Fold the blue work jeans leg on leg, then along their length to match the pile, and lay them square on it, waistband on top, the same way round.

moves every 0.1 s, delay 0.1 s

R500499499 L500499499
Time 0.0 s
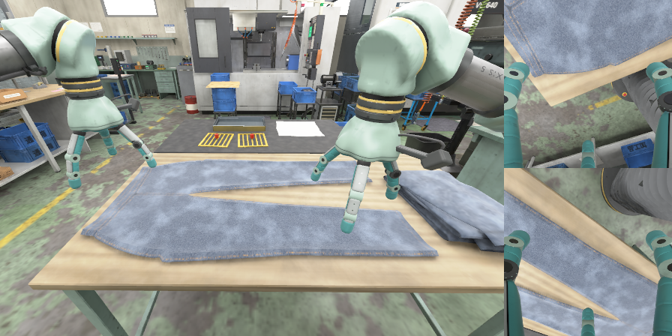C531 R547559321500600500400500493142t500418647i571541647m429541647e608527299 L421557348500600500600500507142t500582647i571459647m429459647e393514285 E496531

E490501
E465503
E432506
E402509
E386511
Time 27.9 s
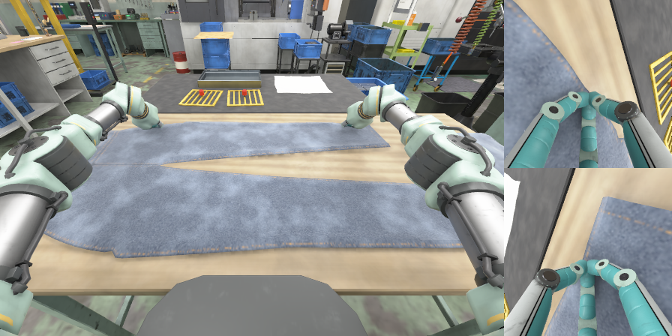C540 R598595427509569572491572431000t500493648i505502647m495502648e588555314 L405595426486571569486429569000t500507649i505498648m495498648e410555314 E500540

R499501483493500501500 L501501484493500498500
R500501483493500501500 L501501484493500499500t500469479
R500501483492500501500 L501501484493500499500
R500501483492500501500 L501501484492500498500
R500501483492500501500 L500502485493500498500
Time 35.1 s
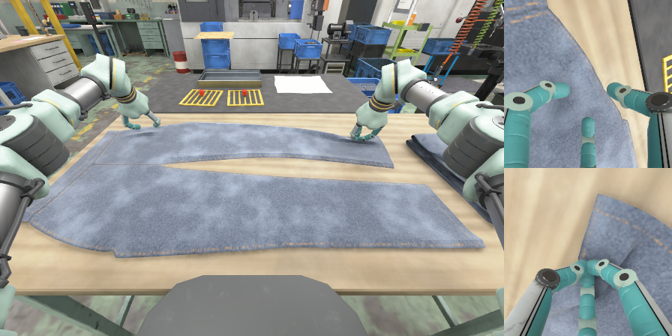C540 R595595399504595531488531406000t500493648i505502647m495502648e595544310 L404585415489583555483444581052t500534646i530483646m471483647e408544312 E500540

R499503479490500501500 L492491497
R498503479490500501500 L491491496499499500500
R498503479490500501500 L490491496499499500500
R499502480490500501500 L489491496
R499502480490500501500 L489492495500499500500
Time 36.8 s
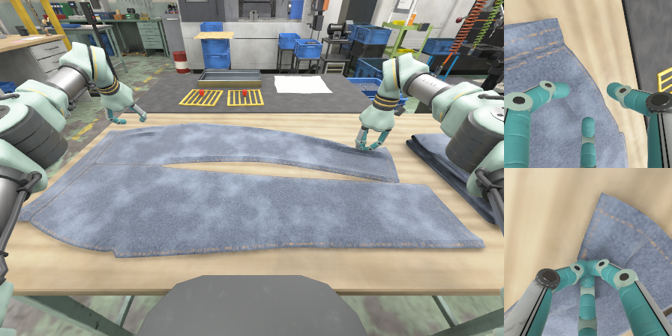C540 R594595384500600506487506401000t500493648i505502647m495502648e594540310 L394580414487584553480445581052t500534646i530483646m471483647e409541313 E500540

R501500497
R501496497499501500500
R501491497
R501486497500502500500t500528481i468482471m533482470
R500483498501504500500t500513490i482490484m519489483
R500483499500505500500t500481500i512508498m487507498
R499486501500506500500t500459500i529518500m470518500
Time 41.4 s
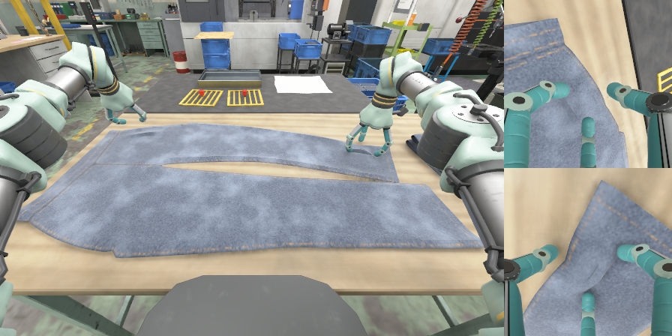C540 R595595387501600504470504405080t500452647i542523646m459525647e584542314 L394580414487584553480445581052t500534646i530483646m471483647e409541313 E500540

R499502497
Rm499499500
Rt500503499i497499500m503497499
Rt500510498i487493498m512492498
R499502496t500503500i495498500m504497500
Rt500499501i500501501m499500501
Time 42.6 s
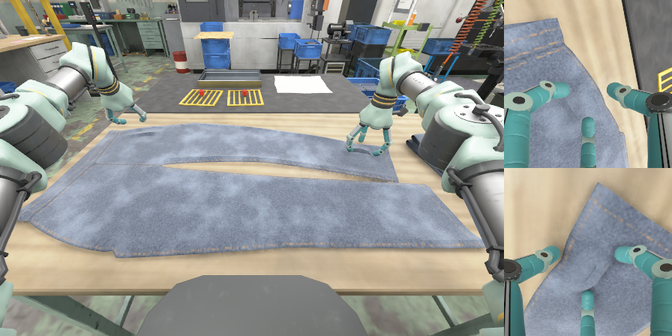C540 R595595387501600504470504405073t500455647i538522646m462522647e585542314 L394580414487584553480445581052t500534646i530483646m471483647e409541313 E500540

Rt500505499i493496499m507496499
Rt500499500i501501500m499501500
R500502496t500502500i497499500m503499500
Rt500506499i492496499m508496499
Rt500501500i498499500m502499500
Rt500509498i488493497m513493497
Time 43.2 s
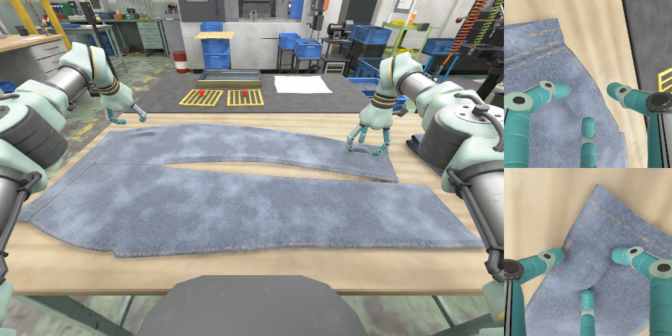C540 R595595387501600504470504405064t500460646i534519646m465520646e585542314 L394580414487584553480445581052t500534646i530483646m471483647e409541313 E500540

R500501496t500499501i500501501m501501501
Rt500507499i492496499m509495498
Rt500497501i505504502m497503501
Ri506504502m496504502
Ri508505502
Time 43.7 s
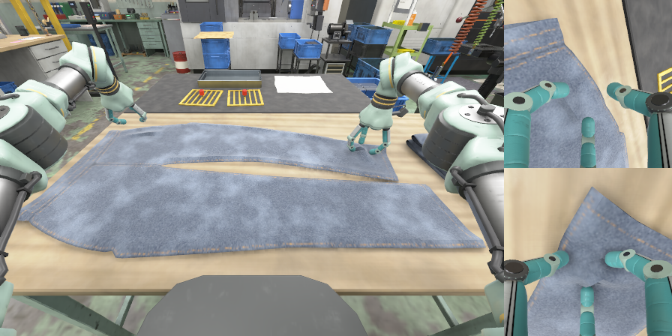C540 R594595387501600504470504405053t500465646i529516645m469517646e586541313 L394580414487584553480445581052t500534646i530483646m471483647e409541312 E500540

Rt500500501i502502501m499502501
Rt500505499i494497499m506498499
Rt500502500i499500500m502500500
Rt500505498i493496498m508496498
Rt500501501i499500501m502499501
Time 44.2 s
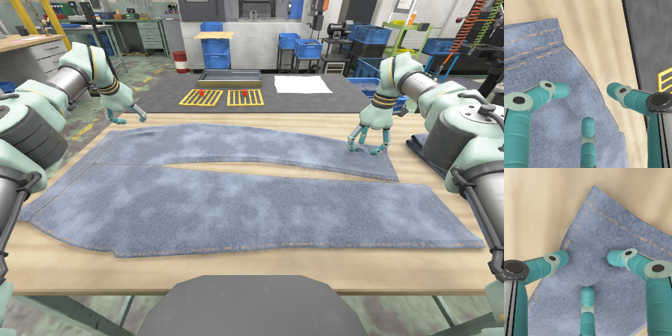C540 R594595386501600504470504405051t500467645i529516645m470517646e586541313 L394580414487584553480445581052t500534646i530483646m471483647e409541312 E500540

Rt500504500i494497499m506497499
R500501496t500511497i486492495m515492495
Rt500517494i479488491m522488491
Rt500510497i488493496m515493495
Rt500502501i497499501m504498500
Ri503502504m497502504
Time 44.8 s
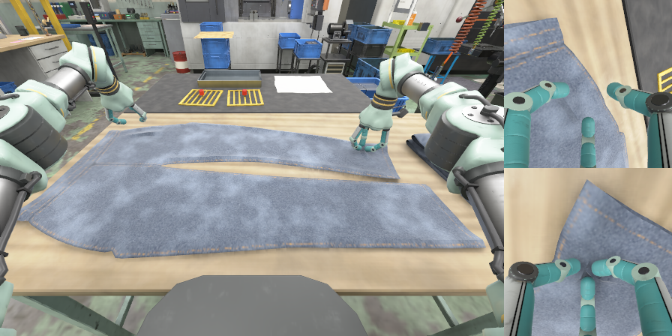C540 R594596386501600504470504405016t500481643i513507641m487507641e587541313 L394580414487584553480445581052t500534646i530483646m471483647e409541312 E500540

Rt500498503i504503504m495503504
Rt500498502i504502503m496503503
Rt500495501i506504502m493504502
Rt500491501i510506502m491505502
Rt500491501i510506502m490505502
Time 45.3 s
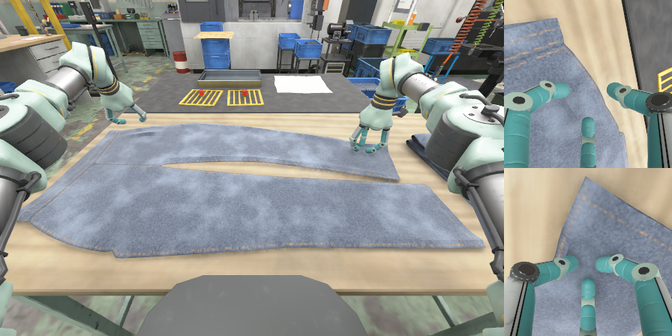C540 R594595386501600504470504405030t500475645i519511645m481511645e587541313 L394580414487584553480445581052t500534646i530483646m471483647e409541312 E500540

Ri510506502m491505502
Ri509505502m492504502
Rt500501500i500500501m501500501
Rt500508498i490494497m510494497
Rt500516495i481489492m519489492
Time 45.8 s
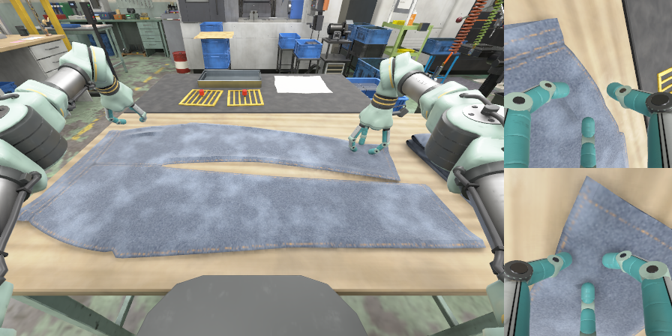C540 R594595386501600504470504405038t500472646i523513645m478513646e587541313 L394580414487584553480445581052t500534646i530483646m471483647e409541312 E500540

R500501496t500519493i477487488m523487488
Rt500515494i481490490m518490490
Rt500505499i494497499m506497499
Rt500498503i500502504m500502504
Rt500496503i503503504m497503504
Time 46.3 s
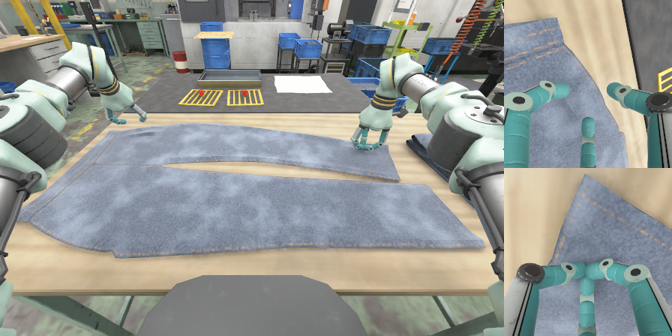C540 R594596386501600504470504405000t500489641i506502639m494502639e588541313 L394580414487584553480445581052t500534646i530483646m471483647e409541312 E500540

R499499496t500496503i503503503m497503503
Rt500496502i504503503m495503503
Rt500494502i509505504m492505504
Rt500492503i511507504m489507504
Rt500492502i510506503m490506503
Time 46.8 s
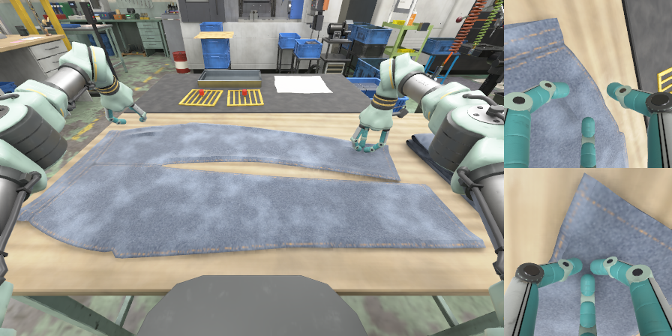C540 R594595386501600504470505405018t500481645i514508645m486508645e589541312 L394580414487584553480445581052t500534646i530483646m471483647e409541312 E500540

Rt500494502i509506503m491506503
Rt500496501i508505502m492505502
Rt500497501i507505502
Rt500499500i504502501m496502501
Rt500508497i492495497m508495497
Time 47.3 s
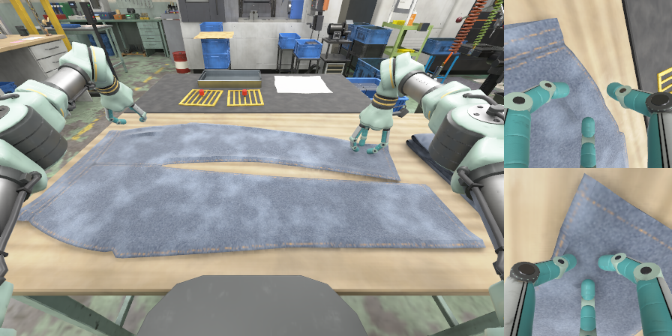C540 R594595386501600504470505405032t500475647i520512646m480512646e588541313 L394580414487584553480445581052t500534646i530483646m471483647e409541312 E500540

Rt500517493i482489491m519489491
Rt500523489i473484483m528484483
Rt500517491i478488486
Rt500508497i489495494m511494494
Rt500505499i492497497m508497497
R499499496t500507498i489495495m511496495
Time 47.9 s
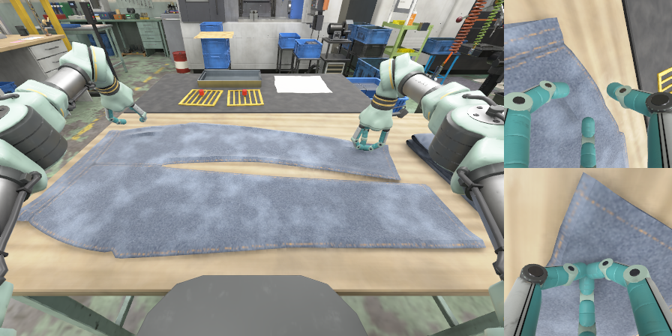C540 R594596386501600504470504405000t500491641i506502640m495502640e589541312 L394580414487584553480445581052t500534646i530483646m471483647e409541312 E500540

Rt500511495i486493492m514493492
Rt500508496i489495494m511495494
Rt500505499i493498498m507497498
Rt500502500i497500500m503499500
Rt500506497i492497496m508497496
R500499496t500506497i492497496m508496496
Rt500512494i484492490m515492490
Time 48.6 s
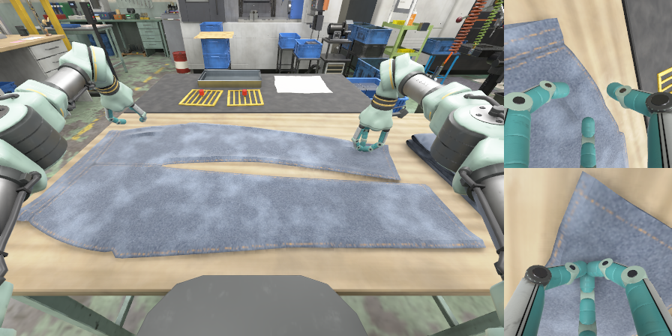C540 R594596386501600504470504405000t500491644i506502643m494502643e589541312 L394580414487584553480445581052t500534646i530483646m471483647e409541312 E500540

R499499496t500518489i478488483m522488483
R499499496t500518489i477488482m523488482
Rt500518488m523488481
Ri477488482
hold
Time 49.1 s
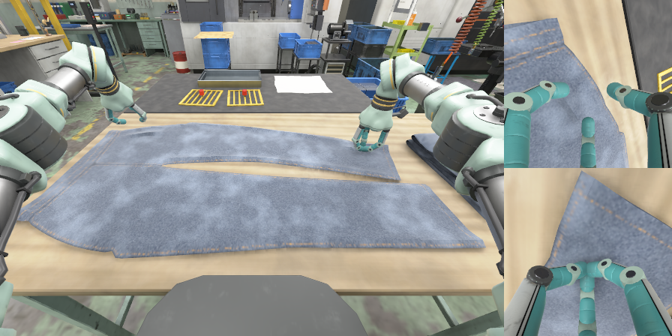C540 R594596385501600504470504405000t500493644i505502643m495502643e590541312 L394580414487584553480445581052t500534646i530483646m471483647e409541312 E500540

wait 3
R499496496499500500500
R499493495499499500500t500518489m522488482
R498490495498498500500t500505496i490495492m510495492
R498489495498497501500t500480503i515510503m484510503
R498489495497498501500t500466503i529518504m471518504
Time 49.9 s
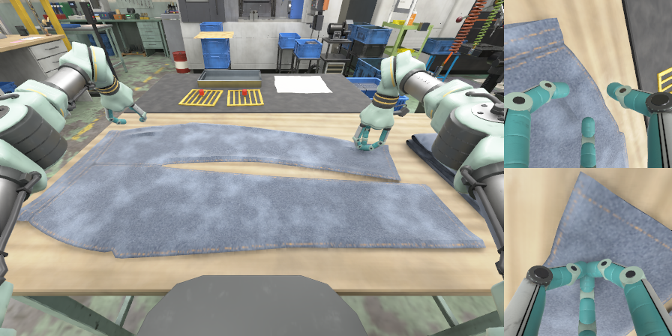C540 R594593385501600502472502404001t500489644i507502642m493502642e588540313 L394580414487584553480445581052t500534646i530483646m471483647e409541312 E500540

R499490495498498501500i534521504m466521504
R498493495t500476500i526515502m475515502
hold
Rt500494500
hold
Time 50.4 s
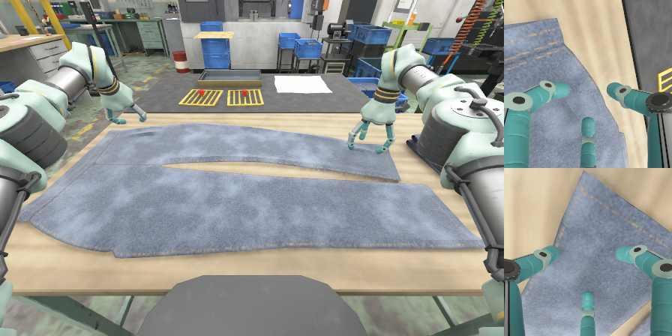C540 R594591384500600501474500404078t500452646i541523647m460523647e583539314 L394580414487584553480445581052t500534646i530483646m471483647e409541312 E500540

Rm499501500
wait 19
R499501495
R499503495
R499505495
R499507495500500500500
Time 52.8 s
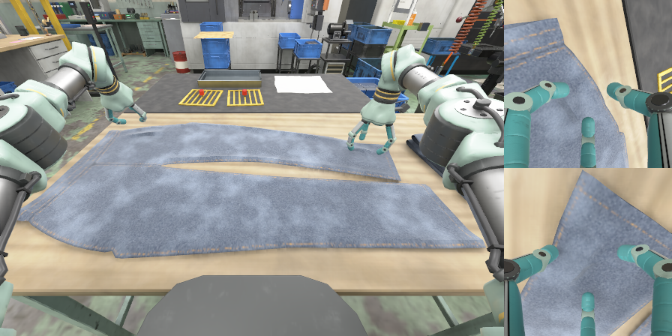C540 R594592384500600500474500404080t500452647i542524647m459524647e585539313 L394580414487584553480445581052t500534646i530483646m471483647e409541312 E500540

R499508495
R499509495
R499507495
R499506495
hold
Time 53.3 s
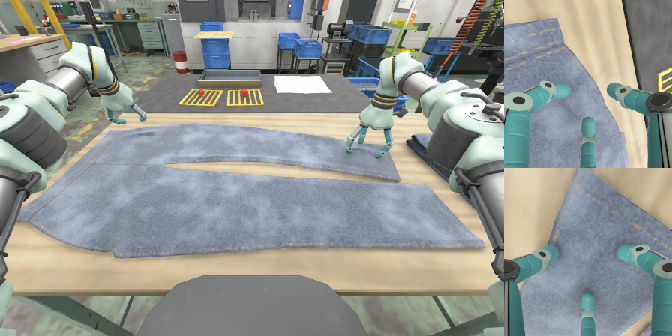C540 R593595384500600500474500404079t500452647i542523647m459523647e588541312 L394580414487584553480445581052t500534646i530483646m471483647e409541312 E500540

Rm499501500
Ri500502500 L501499497
Ri500503500m499502500
hold
Ri500503501m499503501
Rt500503499i496499500m504499500
Rt500509499i489495499m511495499
Rt500514498i482491497m518491497
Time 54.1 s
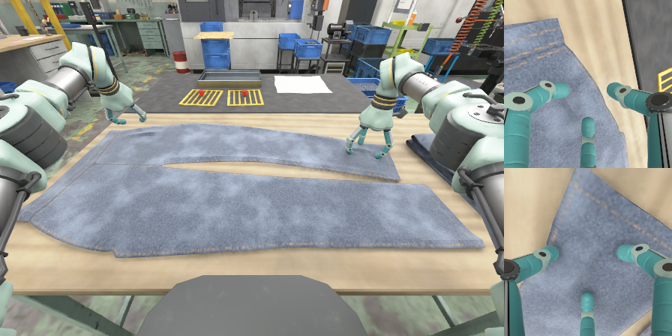C540 R593595383500600500474500404074t500455646i540522646m461522646e589541313 L394580414487584553480445581052t500534646i530483646m471483647e409541313 E500540

hold
Rt500507499i490495499m510495499
Rt500504500
Rt500502501i500500502m502500501
Rm501500501
Rt500498501i503502501m498502501
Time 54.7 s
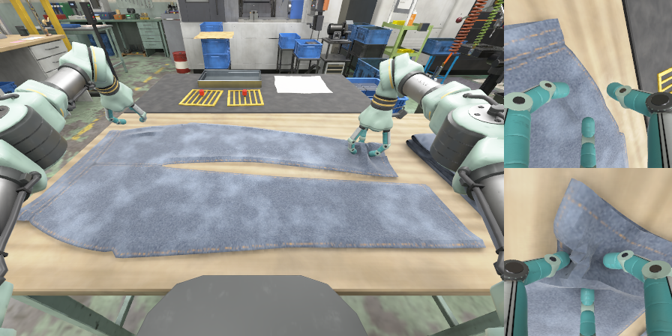C540 R593595384500600500474500404046t500467645i526515645m473515645e589541312 L394580414487584553480445581052t500534646i530483646m471483647e409541312 E500540

Rt500493501i509505502m493505502
Rt500489501i512507502m489507502
Ri512507501m489507501
Rt500492500i511507501m490507501
Ri509506501m492506501
Ri507505501m493505501
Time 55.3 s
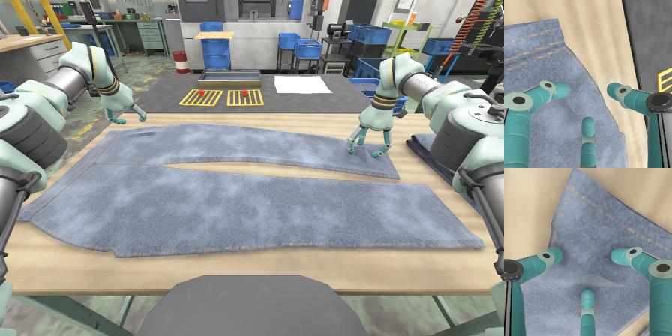C540 R593595384500600500474500404070t500455647i537521646m464521646e589541312 L394580414487584553480445581052t500534646i530483646m471483647e409541313 E500540

Rt500502500i502501501m498501501
Rt500508499i490494499m510494499
Rt500519496i477487494m523487493
Rt500526492i466481487m534481486
Rt500519495i477487491m523487491
